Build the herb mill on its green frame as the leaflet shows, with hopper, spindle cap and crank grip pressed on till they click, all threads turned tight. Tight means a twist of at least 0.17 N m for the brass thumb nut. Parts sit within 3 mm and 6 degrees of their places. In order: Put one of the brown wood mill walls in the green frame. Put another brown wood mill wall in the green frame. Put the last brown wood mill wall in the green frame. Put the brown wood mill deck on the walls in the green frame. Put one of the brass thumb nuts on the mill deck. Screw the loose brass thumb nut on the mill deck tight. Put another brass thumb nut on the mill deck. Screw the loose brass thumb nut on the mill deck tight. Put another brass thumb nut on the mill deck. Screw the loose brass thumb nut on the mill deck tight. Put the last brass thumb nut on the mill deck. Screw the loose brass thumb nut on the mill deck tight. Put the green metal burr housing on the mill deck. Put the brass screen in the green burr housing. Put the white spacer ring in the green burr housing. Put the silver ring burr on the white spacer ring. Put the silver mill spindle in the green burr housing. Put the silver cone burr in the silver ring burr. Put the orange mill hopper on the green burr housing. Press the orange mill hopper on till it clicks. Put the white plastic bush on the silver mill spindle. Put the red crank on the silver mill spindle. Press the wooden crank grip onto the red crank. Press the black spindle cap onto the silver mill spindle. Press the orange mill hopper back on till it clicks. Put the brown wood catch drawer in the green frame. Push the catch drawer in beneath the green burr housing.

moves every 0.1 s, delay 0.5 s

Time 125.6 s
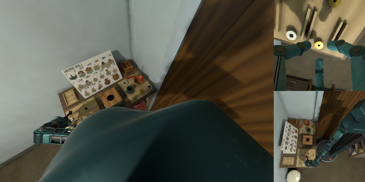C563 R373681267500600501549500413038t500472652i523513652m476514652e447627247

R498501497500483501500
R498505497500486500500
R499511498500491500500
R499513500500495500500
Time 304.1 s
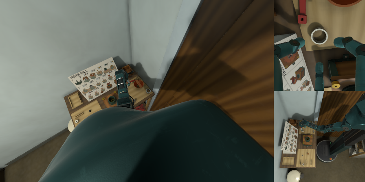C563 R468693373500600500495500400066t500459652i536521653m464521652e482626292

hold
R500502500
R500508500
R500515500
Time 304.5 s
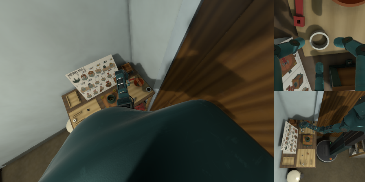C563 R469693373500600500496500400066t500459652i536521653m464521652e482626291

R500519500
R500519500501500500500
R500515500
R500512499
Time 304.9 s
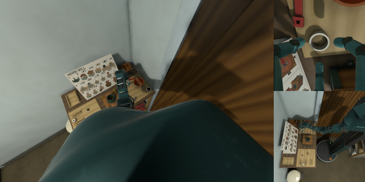C563 R468693373500600500495500400066t500459652i536521653m464521652e482625292

R500507500
hold
hold
hold
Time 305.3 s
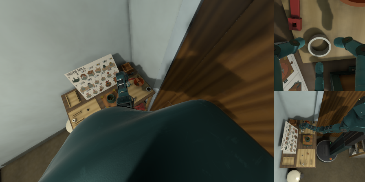C563 R469700373500600500495500400066t500459652i536521653m464521652e482624293

R500499500t500506500i495497500m505497500
R500498500t500511500i490494500m510494500
Rt500503499i495497498m504498499
Rt500508498i488493496m511494497
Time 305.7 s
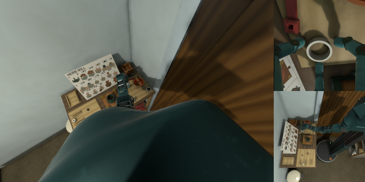C563 R469703373500600500495500400066t500459652i536521653m464521652e481623294

Rt500504500i497498500m503498500
Rt500504499i496498499m505497499
Rt500509497i488493496m512493496
Rt500515494i480489491m520488491
R500498500
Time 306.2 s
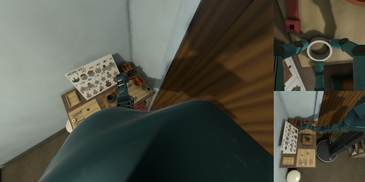C563 R469703373500600501496501400051t500466652i529517653m471517652e481624294

R500489500
R499477498
R496464492
R491456484
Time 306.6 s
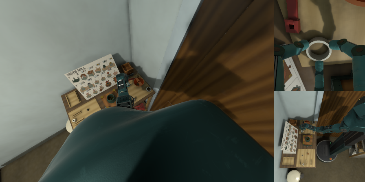C563 R469703373500600501496501400046t500468652i526515652m473516652e481624294

R485457473
R480462465
R477469458
R476473456
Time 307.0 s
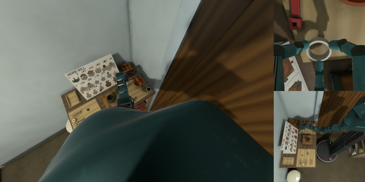C563 R468696372500600501495501400045t500468651i526515651m473516652e482625292

R475475455
R475476455
R475476456
R476477457
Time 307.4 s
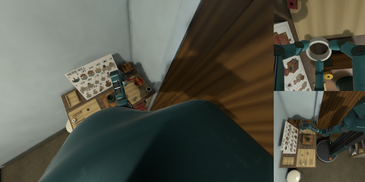C563 R461678359500600502496502400045t500468651i526515651m473516652e481632279

R477483461
R480492465
R486505476
R493515487
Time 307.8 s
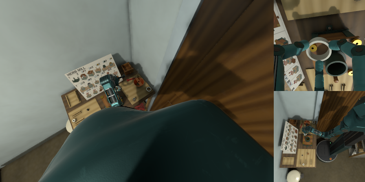C563 R452669343500600502496502400045t500468651i526515651m473516652e480635270

R497517495
R499513498
R499506500
hold
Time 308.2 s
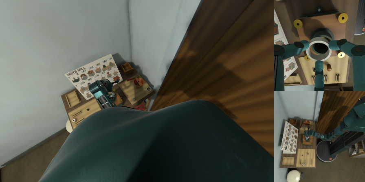C563 R444664327500600501496501400045t500468651i526515651m473516652e478637263

hold
R500500500
hold
R501501500501500499500
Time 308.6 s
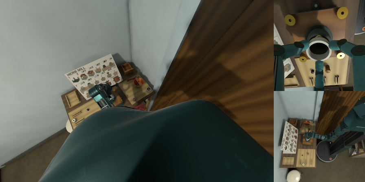C563 R442670325500600500495501400045t500468651i526515651m473516652e479638260

R501502499502500498500
R500503499502500497500
R499503499502500496500
R499503500502500496500
R499503500
R499502499
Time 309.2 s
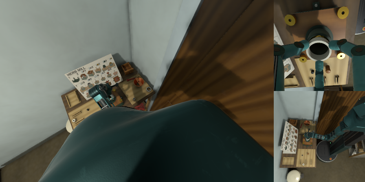C563 R443670325501600501496501400045t500468651i526515651m473516652e480638259

R498501498
R499501499499500502500
R501501501498500505500
R502502501497500506500
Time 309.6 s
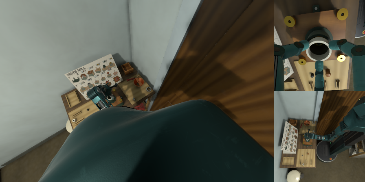C563 R443671325506600504496504400045t500468651i526515651m473516652e479638259

R502503501497500505500
hold
hold
hold
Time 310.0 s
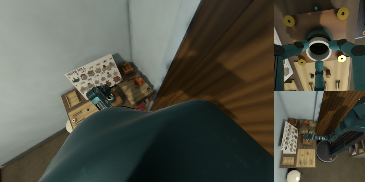C563 R442672325504600503496504400045t500468651i526515651m473516652e480638259

Rt500507498i490495497m510495497
Rt500499500i499500500m501500500
Ri501500500m499500500
Rt500499500i501501500m499501500
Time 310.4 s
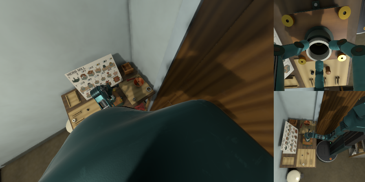C563 R442673325499600500495500400045t500468651i526515651m473516652e481638259

Rt500499500i501501500m499501500
Rt500498500i502501500m499501500
hold
Ri503501500m498501500
Rt500499500
Ri502501500m498501500
